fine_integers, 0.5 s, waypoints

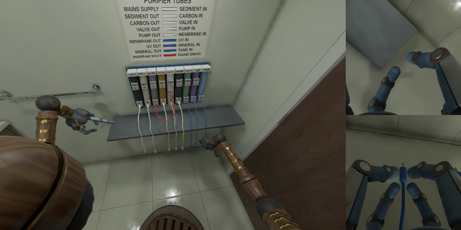R 748 -102 652, 35 25 -90, 14 94 32, 28, tips 0 -25 176, 23 0 175, 0 23 176, -23 0 176. L 470 671 978, 33 -13 -94, -91 -32 -27, 24, tips 0 22 179, 146 0 158, 0 -22 179, -146 0 157. Base. Head 15 44. Camera 114 24 1586, 69 19 -70, 26 -97 0
74789,-10234,65206,2705,27596,4189,2845,0,-2496,17619,2320,20,17544,-8,2309,17557,-2270,-21,17559,46979,67102,97840,-24227,17795,-5278,2421,0,2185,17864,14568,-20,15793,-17,-2196,17886,-14603,-15,15745,0,0,0,2630,7664

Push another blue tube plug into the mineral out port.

75226,-9930,64939,2608,27753,3986,2192,0,-2026,17879,2029,17,17853,-12,2032,17863,-1991,-16,17863,46974,67092,97845,-24228,17798,-5284,2418,0,2217,17864,14534,-21,15802,-15,-2269,17856,-14520,-16,15775,-1,1,1,2612,7668
